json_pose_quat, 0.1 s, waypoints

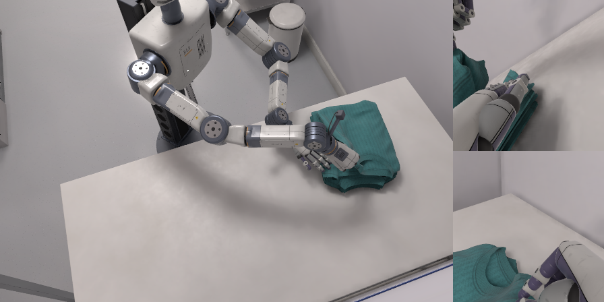R 820 -31 190, 8 49 -87, 99 -16 0, 0, tips 16 37 126, 17 50 125, 6 45 63, -10 43 56, -22 41 51. L 686 -50 18, 39 -5 -92, -91 12 -39, 29, tips 55 -104 74, 26 -142 99, 4 -153 102, -18 -145 98, -40 -123 85. Base. Camera 810 -722 1333, -29 37 -89, 83 56 -4
{"right": {"position": [0.820, -0.031, 0.190], "rotation": [0.167, -0.736, -0.625, -0.198], "gripper": 0.000, "thumb": [0.016, 0.037, 0.126], "index": [0.017, 0.050, 0.125], "middle": [0.006, 0.045, 0.063], "ring": [-0.010, 0.043, 0.056], "little": [-0.022, 0.041, 0.051]}, "left": {"position": [0.686, -0.050, 0.018], "rotation": [0.134, -0.648, 0.735, -0.149], "gripper": 0.029, "thumb": [0.055, -0.104, 0.074], "index": [0.026, -0.142, 0.099], "middle": [0.004, -0.153, 0.102], "ring": [-0.018, -0.145, 0.098], "little": [-0.040, -0.123, 0.085]}, "base": [0.000, 0.000, 0.000]}

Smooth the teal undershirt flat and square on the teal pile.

{"right": {"rotation": [0.166, -0.735, -0.627, -0.197], "thumb": [0.017, 0.059, 0.117], "index": [0.021, 0.030, 0.116], "ring": [-0.010, 0.044, 0.055], "little": [-0.021, 0.040, 0.052]}, "left": {"position": [0.695, -0.043, 0.017], "index": [0.027, -0.144, 0.096], "ring": [-0.018, -0.145, 0.097], "little": [-0.040, -0.122, 0.086]}}
